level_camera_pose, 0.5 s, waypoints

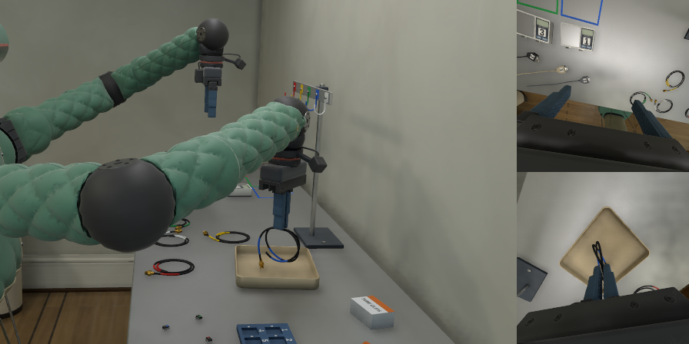R 62 350 1214, 0 100 0, -52 0 -86, 5. L -126 194 1762, 0 100 0, 16 0 -99, 110. Camera 458, 1 20 98, 100 -5 0
R516587553500600500448500414005 L469548690500600500516500401110

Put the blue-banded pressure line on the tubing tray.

R511604545500600500448500414000 L468548690500600500516500401110
